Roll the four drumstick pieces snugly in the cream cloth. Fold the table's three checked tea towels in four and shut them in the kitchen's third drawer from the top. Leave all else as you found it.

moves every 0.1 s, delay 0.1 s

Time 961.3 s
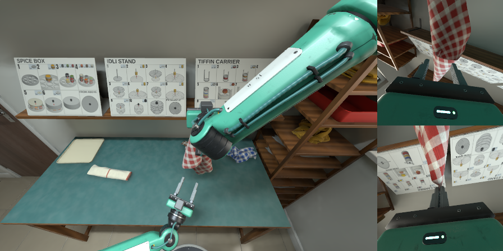C543 R511572352502526597400500502002e573489299 L502653323538468587408499540050e395653245 E500542

L511497513514498494492
L511497513514498494500
L511498512515498494492
L511498513515498494500
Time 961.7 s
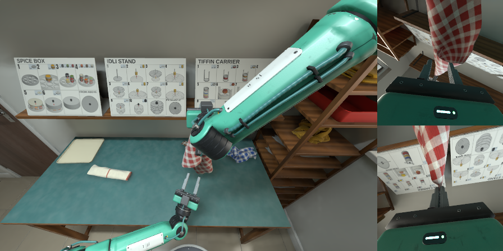C543 R511572352502526597400500502002e573489298 L506653328532447579407499537034e405656254 E500542

L510497513513498494500
L508494512508499497500
L506491510503500499500
L503490510
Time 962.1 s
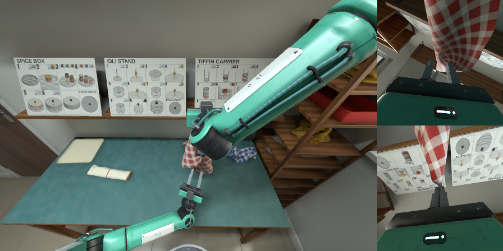C543 R511572351502526597400500502002e573489298 L510651333527436571406500535034e413656261 E500542

L503489509
L504489510
L505489510
L504490510
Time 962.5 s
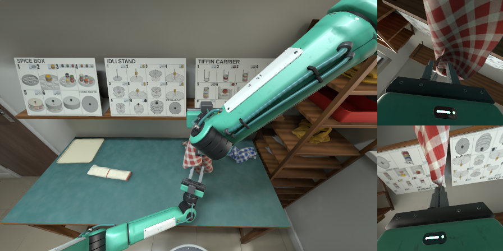C543 R511572351502525597400500502002e573488298 L512646338527436572407500536034e415655264 E500542

L504490510
L504489510
L504489509
L502493505500500500497
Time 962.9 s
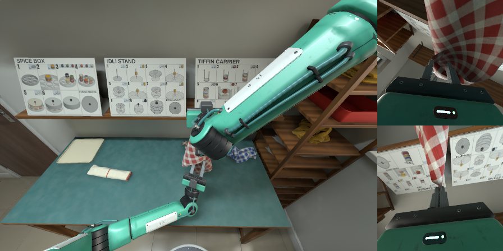C543 R511572351502525597400500502002e573488298 L513642343527436572406500535034e416655267 E500542

L500497501500500500496
L500499499500500500490
L500500499500500500503
hold
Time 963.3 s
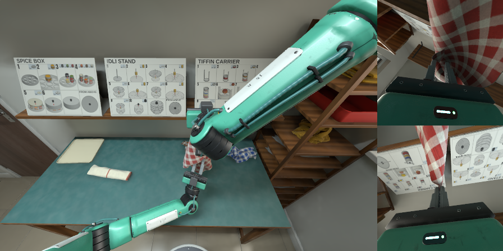C543 R511572351502525597400500502002e573488298 L513642343527436572406500535024e416655267 E500542

hold
hold
hold
hold
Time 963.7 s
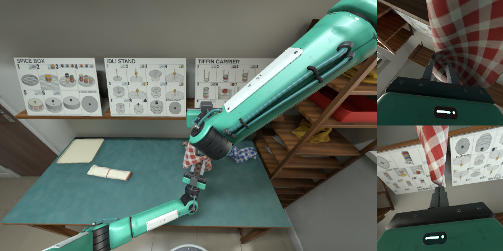C543 R511572351502525597400500502002e573488298 L513642343527436572406500535033e416655267 E500542

hold
hold
hold
hold
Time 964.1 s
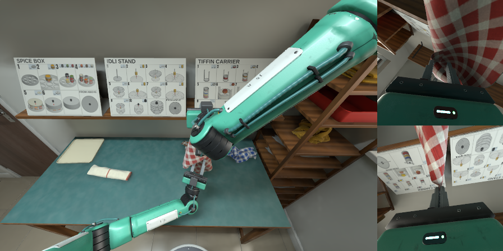C543 R511572351502525597400500502002e573488298 L513642343527436572406500535033e416655267 E500542

hold
hold
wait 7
L500501496
L501503494500500500503
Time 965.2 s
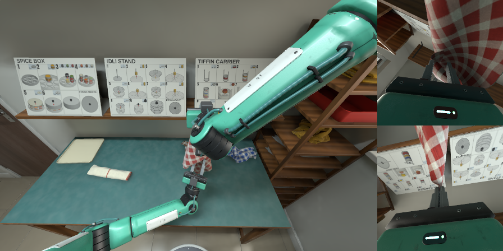C543 R511572351502526597400500502002e573488298 L513643343527436572406500535033e416655267 E500542

L501505493
L502504493
L503503496
L505501500
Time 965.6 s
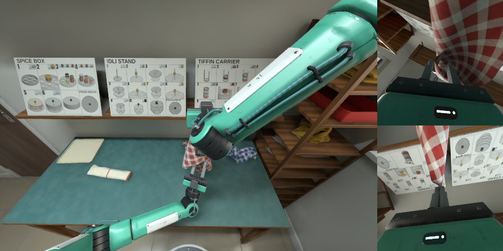C543 R511572351502525597400500502002e573488298 L514644341527436572406500535036e417655266 E500542

L506499502
L506498502
L504498502
L502497503
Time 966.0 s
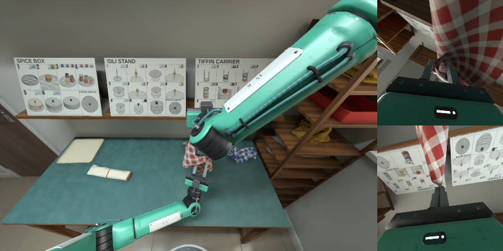C543 R511572351502526597400500502002e573488298 L516644342527436572406500535036e419655267 E500542

L501496503
L500496502
L501496502
L501496502
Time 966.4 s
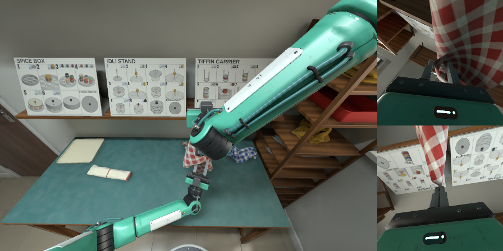C543 R511572351502525597400500502002e573488298 L517643344527436572406500535036e420655268 E500542

hold
L500499500
hold
hold
hold
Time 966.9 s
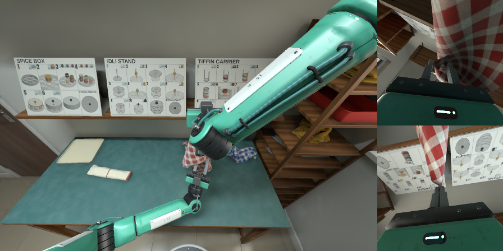C543 R511572351502525597400500502002e573488298 L517642344527436572406500535036e420655268 E500542

hold
hold
hold
hold
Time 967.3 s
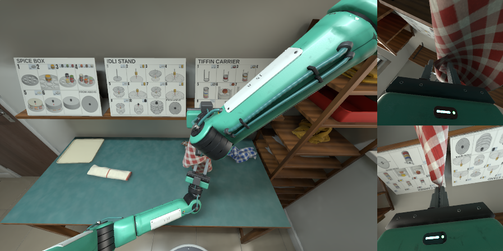C543 R511572351502525597400500502002e573488298 L517642344527436572406500535036e420655268 E500542

hold
hold
hold
hold
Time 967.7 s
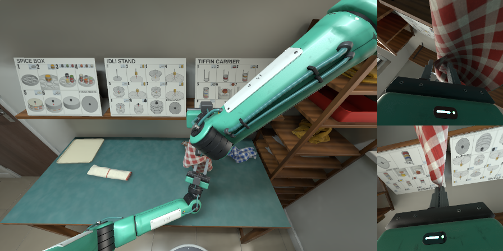C543 R511572351502525597400500502002e573488298 L517643344527436572406500535036e420655268 E500542

L501498499500500500495
L503497500500500500490
L504497500
L504497500500500500495
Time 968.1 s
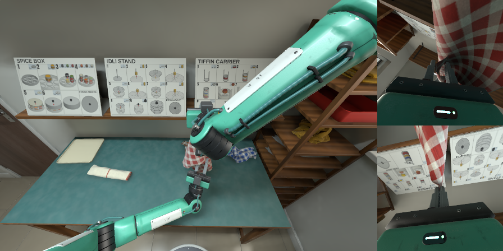C543 R511572351502525597400500502002e573488298 L518642345527436572406500535026e421655269 E500542

L504497500
L504497500
L503498502
L503498503500500500496
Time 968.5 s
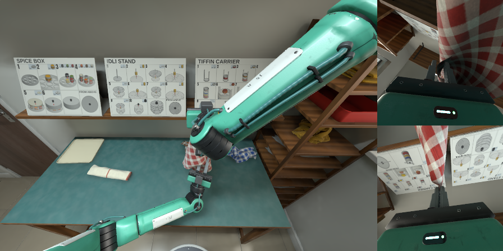C543 R511572351502525597400500502002e573488298 L520641345527436572407500535021e422655269 E500542

L503498504
L503498504501500500497
L503498504
L503498504500500500497
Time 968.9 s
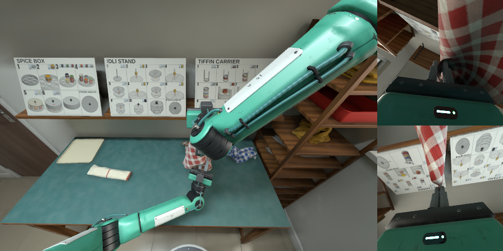C543 R511572351502526597400500502002e573488298 L521641347527435571406500535014e424654271 E500542

L503498504
L502498504
hold
L500499500
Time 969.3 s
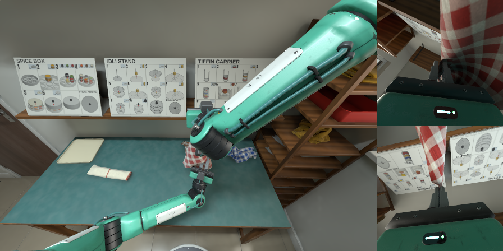C543 R511572351502526597400500502002e573488298 L522640349527436572406500535011e425654272 E500542

hold
L500499498500500500503
hold
hold
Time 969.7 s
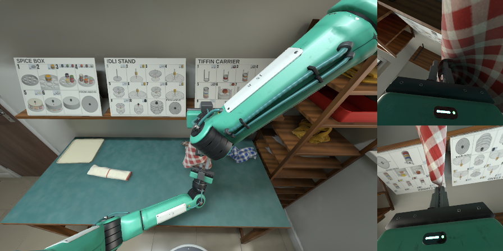C543 R511572351502525597400500502002e573488298 L522640349527436572406500535014e425654272 E500542

hold
L499500499
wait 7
R500497498 L500496499
R500490498e503494502 L500490499e501492500
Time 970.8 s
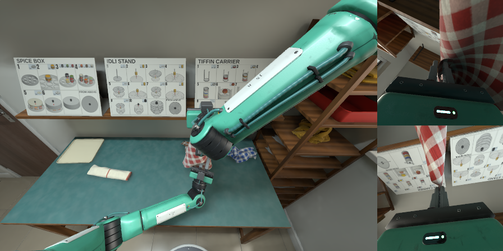C543 R511572351502526597400500502002e573488298 L522641349527436572406500535014e425654272 E500542

R500482499e503485502 L500482499e501483500
R500476499e503480501 L500476498e500478501
R500475498e503479500 L499475498e499479501
R499478498e501480501 L499478499e500479501
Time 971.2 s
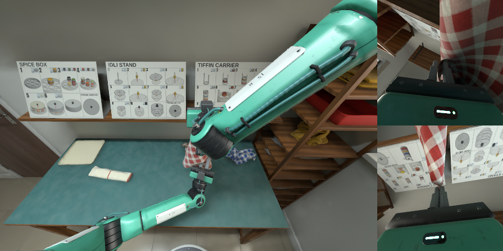C543 R511571351502526597400500502002e574487298 L522639349527436572406500535014e424653272 E500542

R499486499e498485504 L500486499e502482501
Re498494504 Le502490501
R500499499
hold
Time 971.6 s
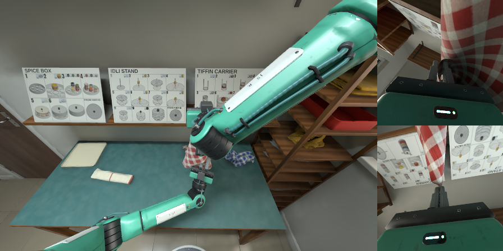C543 R511572351502526597400500502002e573489299 L522641349527436572407500535014e425654272 E500542

hold
hold
hold
L500499500504500499500
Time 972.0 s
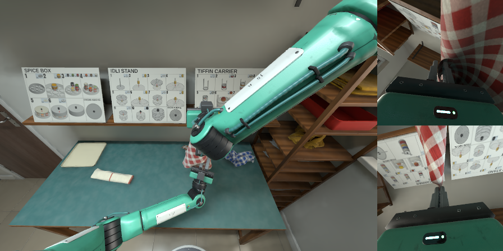C543 R511572351502525597400500502002e573489299 L522640349527436572406500535014e425654272 E500542

L501499501508500498500
L502499502509500497500
L503498502509500496500
L503498501509500496500
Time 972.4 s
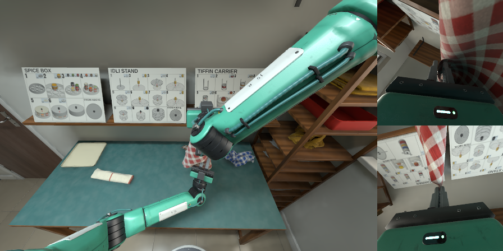C543 R511572351502526597400500502002e573489298 L523640350525428565407500535014e430652276 E500542

L502498501509500497500
L501498501509500497500
L501498501509500497497
L502498501509501497500
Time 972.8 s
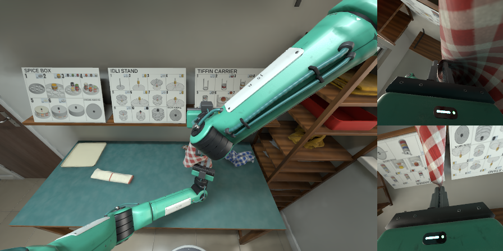C543 R511572351502525597400500502002e573489298 L524640351521419555406500535014e436650281 E500542

L502499501508501497500
L501499501505500498500
hold
hold
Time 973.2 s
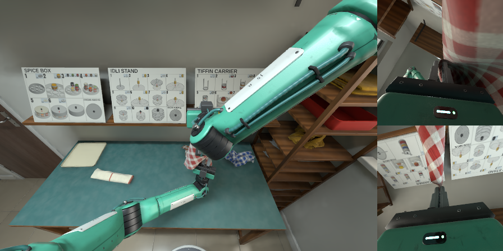C543 R511572351502526597400500502002e573489298 L524640351518413546407500536011e441649283 E500542

hold
hold
hold
hold
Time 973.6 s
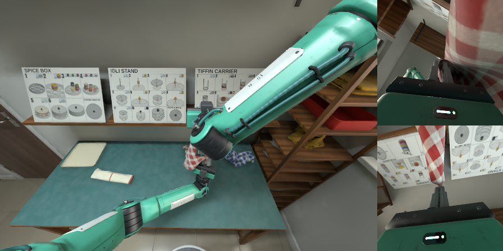C543 R511572351502525597400500502002e573489298 L524640352518413547407500536011e441649283 E500542

hold
hold
hold
hold
hold
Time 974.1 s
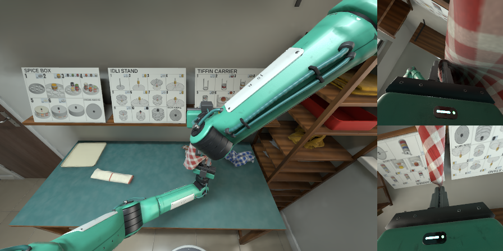C543 R511572351502525597400500502002e573489298 L524640352518413547407500536011e441649283 E500542

hold
hold
hold
hold
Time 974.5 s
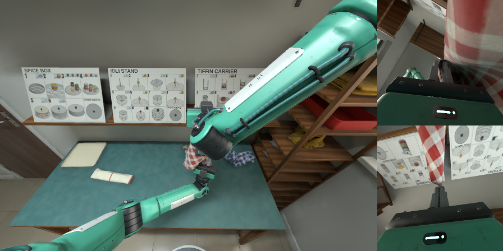C543 R511572351502525597400500502002e573489298 L524640352518413547407500536011e441649283 E500542

hold
hold
hold
hold
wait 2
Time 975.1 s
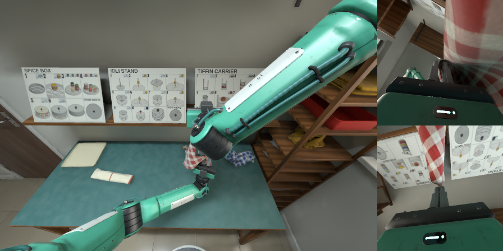C543 R511572351502525597400500502002e573489298 L524640352518413547407500536011e441649283 E500542

hold
hold
hold
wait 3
L500499498500500500489
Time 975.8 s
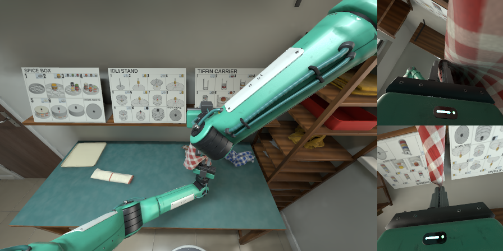C543 R511572351502525597400500502002e573489298 L524640352518413547407500536011e441649283 E500542

hold
hold
L499499499
hold
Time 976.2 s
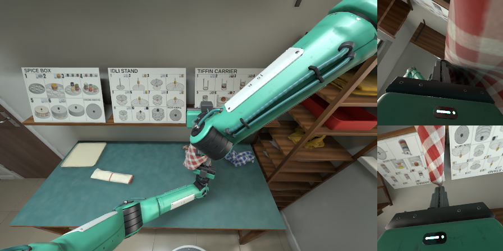C543 R511572351502525597400500502002e573489298 L524640351518414547407500536002e441649283 E500542

hold
hold
hold
hold
hold
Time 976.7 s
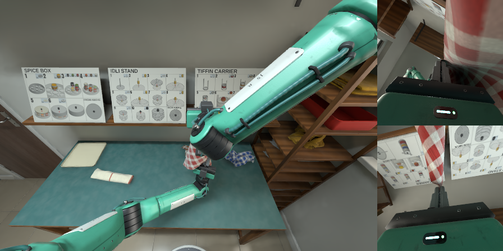C543 R511572351502525597400500502002e573489298 L524640351518414547407500536002e441649283 E500542

B499500500
B491500500
B477500500
B462500500
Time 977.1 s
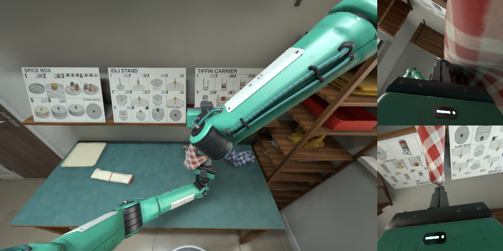C543 R511572351502526597400500502002e573489294 L524640351518414547407500536002e441648279 E500542

B451500499
B443500499
B440500499
B442500500
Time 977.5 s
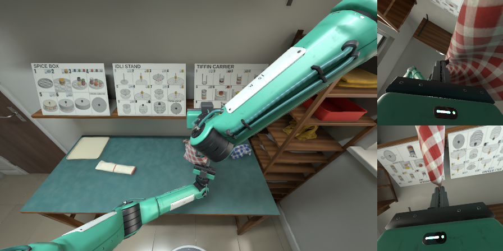C543 R511571350502525597400500502002e573489295 L524640351518413547407500536002e441649280 E500542

B449500499
B459500499
B473500500
B488500500
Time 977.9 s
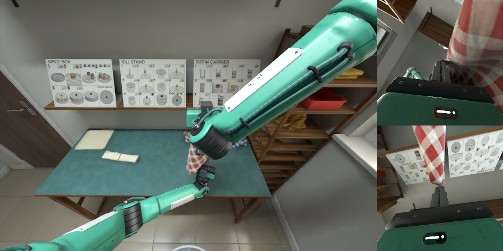C543 R511571352502525597400500502002e573489299 L524640352518413547407500536002e441649284 E500542

hold
hold
hold
hold
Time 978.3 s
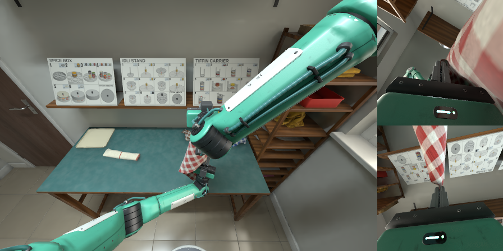C543 R511572352502526597400500502002e573489298 L524640352518414547407500536002e441648282 E500542

hold
hold
hold
hold
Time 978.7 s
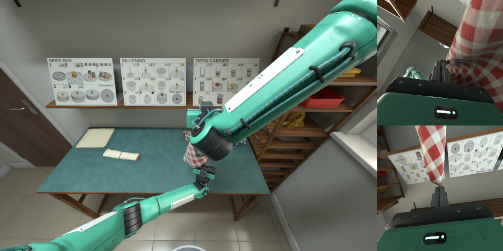C543 R511571351502525597400500502002e573489299 L524640352518413547407500536002e441649284 E500542

hold
hold
hold
hold
